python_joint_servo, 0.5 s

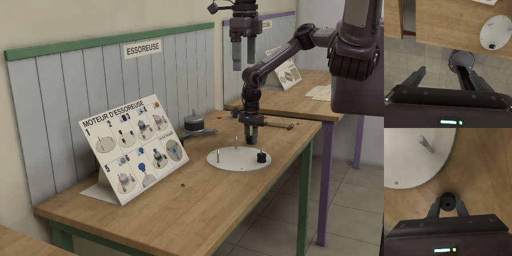R joints 93 44 -125 88 -57 3 72, 497 -281 19, 0 0 -100, 88 -47 0, 34. L joints 10 147 19 120 -76 62 133, 343 294 452, 0 0 -100, 0 -100 0, 110. Torso joints 797. Base. Camera 5 1335 619, 41 -86 -31, -90 -43 -3
right.servo_j([1.621, 0.774, -2.179, 1.531, -0.991, 0.054, 1.254])
right.gripper.move(0.034)
left.servo_j([0.179, 2.561, 0.331, 2.092, -1.330, 1.085, 2.322])
left.gripper.move(0.110)
torso.move(0.797)
base.move(0.000, 0.000, 0.000)

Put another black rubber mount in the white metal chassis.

right.servo_j([1.692, 0.717, -2.121, 1.712, -1.087, 0.021, 1.468])
right.gripper.move(0.030)
left.servo_j([0.180, 2.567, 0.330, 2.086, -1.333, 1.090, 2.315])
torso.move(0.795)
